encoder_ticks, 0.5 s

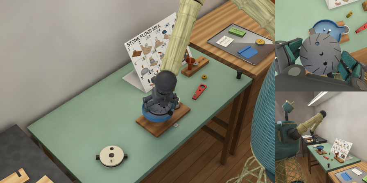R joints 123 6 53 118 95 66 152, 589 60 200, 24 -27 -93, -77 -63 -2, 109. Torso joints 735. Base. Camera 116 1023 1299, 38 -62 -69, -87 -49 -3
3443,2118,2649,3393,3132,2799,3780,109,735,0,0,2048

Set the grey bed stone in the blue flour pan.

3450,2099,2647,3391,3156,2829,3810,96,735,0,0,2048
